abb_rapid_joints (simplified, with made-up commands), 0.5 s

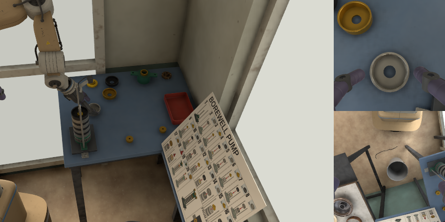R joints 169 -16 -143 66 -51 95 79, 339 -67 443, 0 0 -100, 0 100 0, 126, tips 0 -74 146, 0 74 147. L joints 107 37 -129 113 -68 -29 -71, 448 365 37, 41 29 -86, 57 -82 0, 64, tips 0 40 146, 0 -40 146. Torso joints 418. Base. Camera 714 -536 1080, 2 67 -75, 99 9 11
T_ROB_R: MoveAbsJ [169.0,-16.2,-143.0,65.9,-50.6,95.4,79.3], v10, fine, tool0;
T_ROB_R: g_MoveTo 126.1;
T_ROB_R: Set_thumb [0.0,-74.4,146.1];
T_ROB_R: Set_index [0.0,73.6,146.7];
T_ROB_L: MoveAbsJ [107.4,36.9,-128.6,113.1,-67.9,-29.1,-70.5], v10, fine, tool0;
T_ROB_L: g_MoveTo 63.6;
T_ROB_L: Set_thumb [0.0,40.2,146.0];
T_ROB_L: Set_index [0.0,-40.0,146.5];
Set_torso [417.9];
Set_base [0.0,0.0,0.0];

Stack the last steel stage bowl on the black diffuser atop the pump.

T_ROB_R: MoveAbsJ [169.0,-16.2,-143.0,65.8,-50.5,95.4,79.3], v10, fine, tool0;
T_ROB_L: MoveAbsJ [103.9,36.1,-128.3,110.8,-66.7,-31.0,-70.8], v40, fine, tool0;
T_ROB_L: g_MoveTo 53.3;
T_ROB_L: Set_thumb [0.0,35.2,146.0];
T_ROB_L: Set_index [0.0,-35.0,146.5];
